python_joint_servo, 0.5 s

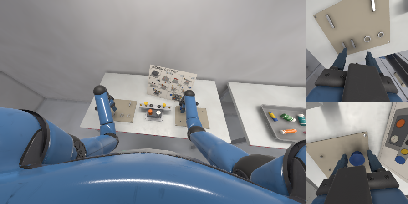R joints 0 22 62 0 -84 -90, 565 -218 35, 0 0 -100, 100 0 0, 62. L joints 24 10 99 0 -109 -54, 458 383 143, 0 0 -100, -50 -87 0, 59. Torso joints 834. Base. Head 6 59. Camera 98 7 894, 51 5 -86, 10 -99 0
right.servo_j([0.005, 0.392, 1.078, -0.001, -1.469, -1.579])
right.gripper.move(0.062)
left.servo_j([0.417, 0.176, 1.727, -0.002, -1.901, -0.939])
left.gripper.move(0.059)
torso.move(0.834)
base.move(0.000, 0.000, 0.000)
head.move(0.103, 1.033)

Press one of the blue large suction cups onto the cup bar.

right.servo_j([0.005, 0.392, 1.078, -0.001, -1.470, -1.579])
right.gripper.move(0.024)
